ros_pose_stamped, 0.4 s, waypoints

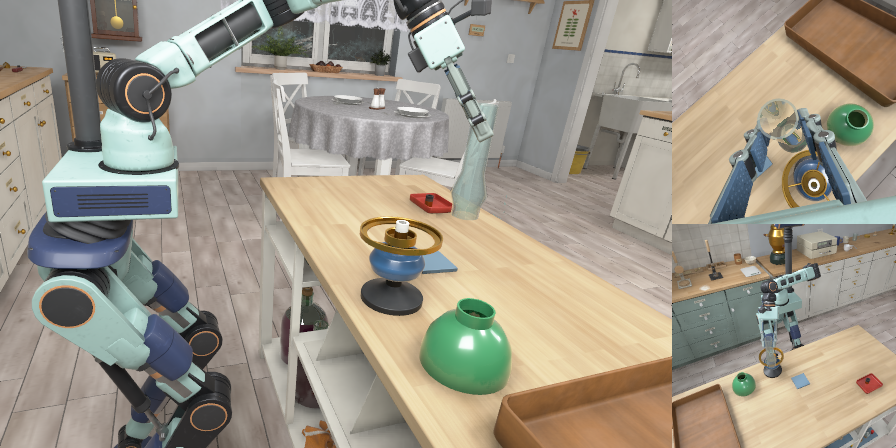R 597 -298 355, 52 -28 -81, -47 -88 0, 40. Base. Camera 116 -972 475, 31 87 -38, 95 -30 9
pose: {position: {x: 0.5972, y: -0.2977, z: 0.3552}, orientation: {x: 0.922, y: -0.233, z: 0.300, w: 0.073}}
gripper: {position: 0.0402}
base: {forward: 0.0000, left: 0.0000, turn_left: 0.000}

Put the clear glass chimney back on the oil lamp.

pose: {position: {x: 0.5133, y: -0.2671, z: 0.3589}, orientation: {x: 0.921, y: -0.239, z: 0.298, w: 0.076}}
gripper: {position: 0.0312}
base: {forward: -0.0001, left: -0.0002, turn_left: 0.000}
